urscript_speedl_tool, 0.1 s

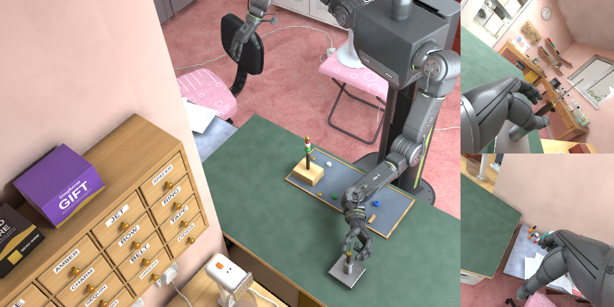R -90 1118 1450, 0 100 0, -84 0 -54, 81, tips 13 -10 103, 18 89 104, 3 90 105, -11 90 102, -24 88 86. L 186 1318 692, -63 2 -78, -78 -2 63, 32, tips 13 -17 104, 20 -61 106, 5 -61 105, -9 -34 56, -18 -33 50. Base. Camera 1433, -11 76 65, 99 14 0

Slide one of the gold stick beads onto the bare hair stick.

speedl(in_tool([0.000, 0.000, 0.000, 0.00, 0.00, 0.00]), a=5) # right
rq_move(0) # right
set_thumb([0.000, 0.000, 0.000]) # right
set_index([0.000, 0.000, 0.000]) # right
set_middle([0.000, 0.000, 0.000]) # right
set_ring([0.000, 0.000, 0.000]) # right
set_little([0.000, 0.000, 0.000]) # right
speedl(in_tool([0.050, 0.001, -0.096, 0.00, 0.00, 0.00]), a=5) # left
rq_move(155) # left
set_thumb([0.000, 0.000, 0.000]) # left
set_index([0.000, 0.000, 0.000]) # left
set_middle([0.000, 0.000, 0.000]) # left
set_ring([0.000, 0.000, 0.000]) # left
set_little([0.000, 0.000, 0.000]) # left
set_base([0.000, 0.000, 0.00])
